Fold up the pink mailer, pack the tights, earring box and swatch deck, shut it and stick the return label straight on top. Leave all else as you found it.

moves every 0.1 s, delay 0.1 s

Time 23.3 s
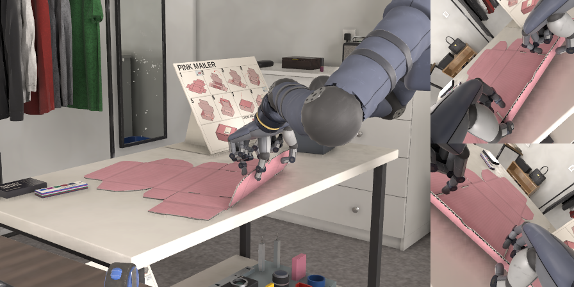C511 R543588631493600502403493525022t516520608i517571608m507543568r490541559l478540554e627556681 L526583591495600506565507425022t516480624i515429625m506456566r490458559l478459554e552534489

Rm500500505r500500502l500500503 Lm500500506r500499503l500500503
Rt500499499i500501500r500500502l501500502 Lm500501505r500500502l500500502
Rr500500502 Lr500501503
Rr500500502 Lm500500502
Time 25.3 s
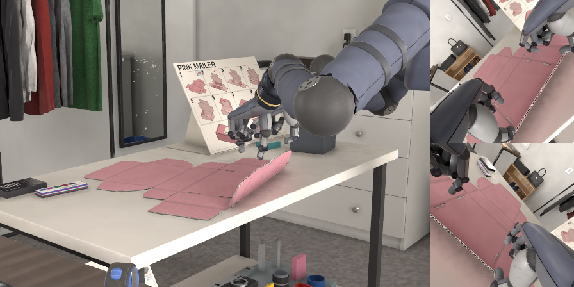C511 R543575631493600502403493525028t516517607i516577608m507543574r490540566l478539559e622553682 L526571591495600506565507425029t515484624i515423625m506456574r490460566l478460559e549530489

hold
hold
Re503504497
Re510514484
Re516523471
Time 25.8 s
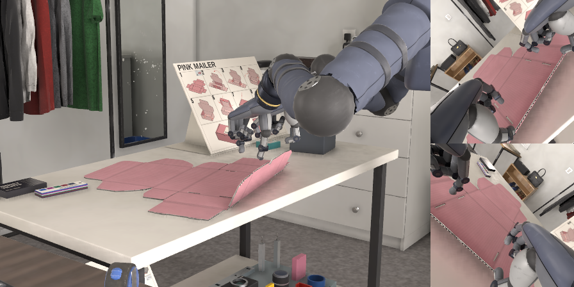C511 R543575631493600502403493525028t516517607i516577608m507543574r490540566l478539559e622554681 L526571591495600506565507425029t515484624i515423625m506456574r490460566l478460559e549530489

Re518525463
Re518523460
Re517520457
R500500500e516517454
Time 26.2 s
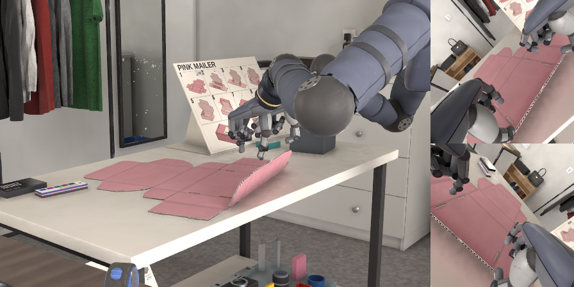C511 R543575631494600501403494525028t516517607i516577608m507543574r490540566l478539559e630564666 L526571591495600506565507425029t515484624i515423625m506456574r490460566l478460559e549530489

Re514514452
Re512510454
Re507505472
hold
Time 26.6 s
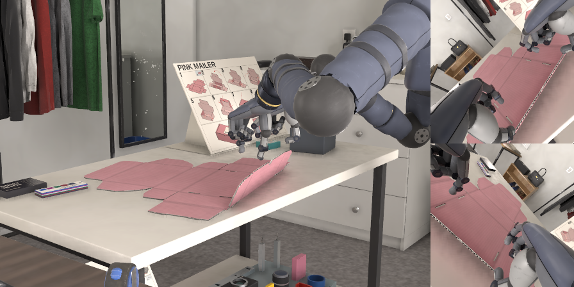C511 R544575631494600501403494525028t516517607i516577608m507543574r490540566l478539559e635570646 L526571591495600506565507425029t515484624i515423625m506456574r490460566l478460559e549530489

R500500501
hold
hold
R501481500500497502500e490496519 L494500505499507500500t500507500i500493500
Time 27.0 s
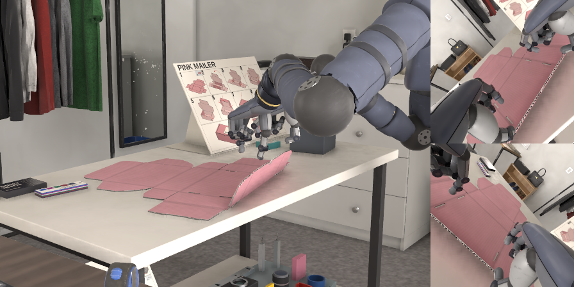C511 R543575631494600501403493525028t516517607i516577608m507543574r490540566l478539559e636570644 L526571592495600506565507425029t515484624i515423625m506456574r490460566l478460559e549530489

R502466502499494503500e481491539 L488499511498514499500t500508500i500492500
R504476505497490505500e494491545 L485499515498517499500i500493500
R506495507496486506500e515495537 L485499515498517499500
R507503506496484507500e527496529 L486498514498517499500t500501500
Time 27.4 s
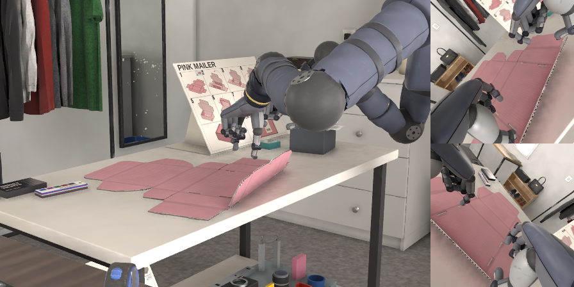C511 R544566632489599499402489517028t516517607i516577608m507543574r490540566l478539559e632567657 L522570595497600504552505415039t515491624i515416625m506456574r490460566l478460559e545528493

R508504505496484508500 L486498513498517500500t500503500i500497500
R507505506495484508500 L485503513499517500500t500504500i500496500
R506505507495484507500 L485508514499517499500i500496500
R506505507496485507500 L485520514498517499500
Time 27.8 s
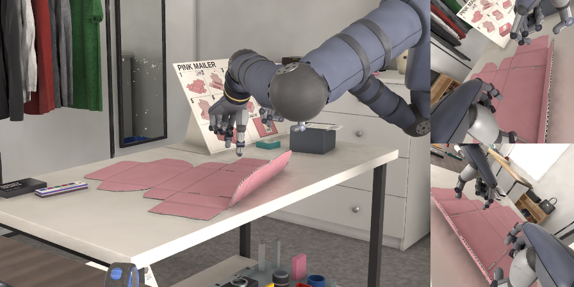C511 R547567634479597490403479494028t516517607i516577608m507543574r490540566l478539559e644565669 L516570601498600502528502404044t515494624i515413625m506456574r490460566l478460559e539526499

R507505506496485508500 L485532514498517500500
R507505506495484508500 L486541513499517500500
R506505506495484508500 L486542512499516500500
R505505507496484508500 L491535508499510500500e498509521
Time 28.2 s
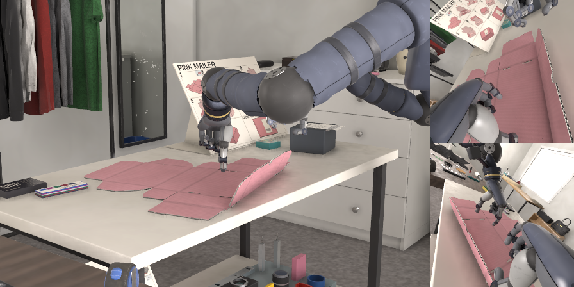C511 R549569636473594480408469476028t516517607i516577608m507543574r490540566l478539559e654559681 L510581606500600499506499400047t515495624i515411625m506456574r490460566l478460559e536529510

R506505506496484507500 L496526504500504501500
R507507506495484507500 L499521500500501501500
R506513506495485507500 L501519499
R502529505497490505500 L501519497
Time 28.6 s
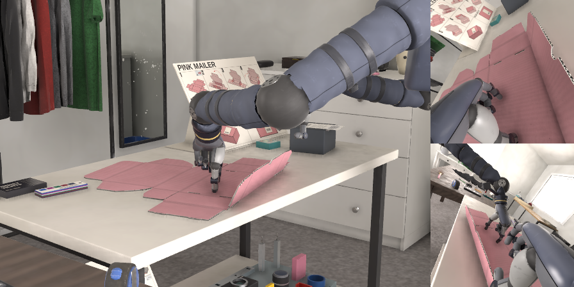C511 R552572638469589465423455455028t516517607i516577608m507543574r490540566l478539559e658550693 L506594610500600499493499400046t515495624i515412625m506456574r490460566l478460559e536533516

R499541503498495503500
R498531501 Li500497501
L501519496i500496501
Lt500498501i500495501
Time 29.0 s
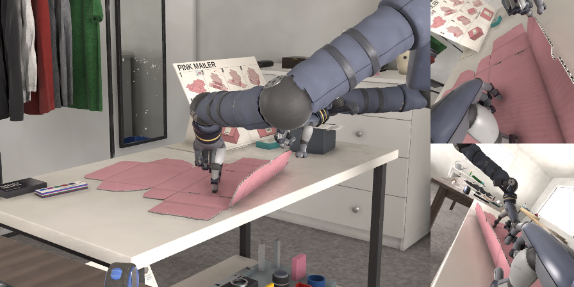C511 R553584639467585459430449450028t516517607i516577608m507543574r490540566l478539559e660550692 L506594610499600501493501400047t515497624i515414625m506456574r490460566l478460559e536533517

R498501501
R496501502 Lt500498501i500494500
R486501505 Li500493499
R475500509 Lt500497500
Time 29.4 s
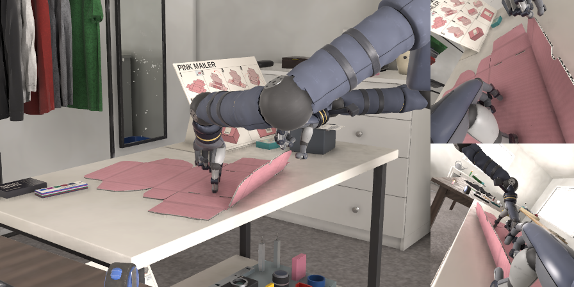C511 R553584639467585460430449449028t516517607i516577608m507543574r490540566l478539559e660550692 L506594610499600501493501400047t515497624i515414626m506456574r490460566l478460559e536533517

R470498511 Lt500499500i500496499
R470496511 Lt500493500i500503500m500500499r500500499l501500499
R470494505 Lt500490500i500506500m500500497r500500497l501500497
R470495498 Lt500492501i500504501
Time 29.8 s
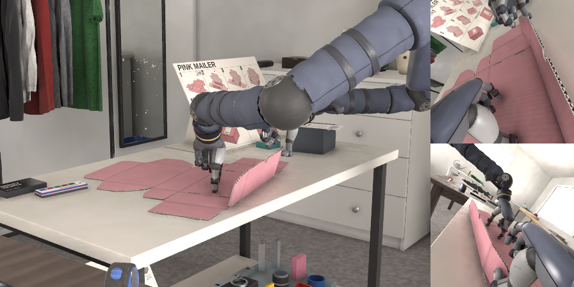C511 R543583643468586459430450449029t516516607i516577608m507543574r490540566l478539559e650552691 L506594610499600500493500400047t515497624i515413625m506456574r490460566l478460559e536533517

R472496489 Lt500494501i500502501m500500497r500500497
R475497483 Li500500501m500500497r500499498l500499498
R481499478t500501500 Lt500495500
R487502475 Lt500496500i500499500m500500499l501500500
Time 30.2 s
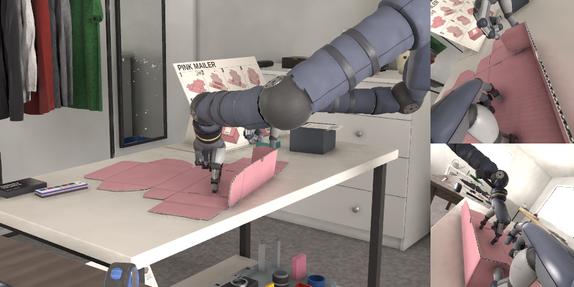C511 R532581639468586460430450449029t516516607i516577608m507543574r490540566l478539559e639554688 L507594610499600501493500400047t515497625i515414625m506456570r490460562l479460556e536533517

R495505472 Lm500500501r500500501l500501501
R500505474 Lt500497500i500498500m500500502l500501502
R501504484 Lm500500502r500500502
R499499497 Lm500500502
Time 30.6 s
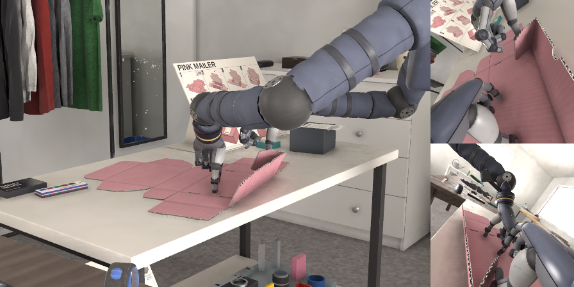C511 R530582628468586460430450449028t516517607i516577608m507543574r490540566l478539559e636556684 L507594610499600500493500400047t515497624i515414625m506456570r490459562l479460556e536533517

R494485514501500499500 Ll500500501
R488472528502500499500 Lr500500501
R480479538505502498500 Lm500500501
R474494544509503497500 Li500498501
